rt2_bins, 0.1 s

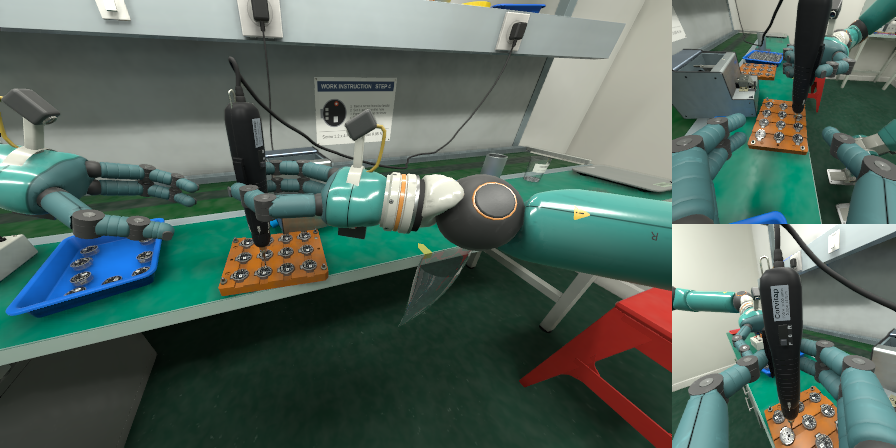R 440 -17 144, 53 85 3, 85 -53 -6, 29, tips 0 -24 144, 12 22 146, -12 22 146. L 475 85 112, -4 -91 -42, -100 4 1, 84, tips 0 51 145, 12 -49 146, -12 -50 146. Base. Head -18 31. Camera 179 -28 240, 81 -27 -52, -31 -95 0

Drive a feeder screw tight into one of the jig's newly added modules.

0 128 128 128 128 128 128 226 128 128 128 128 128 128 128 128 128 128 128 128 128 128 128 86 128 128 128 128 128 128 128 128 128 128 128 128 128 128
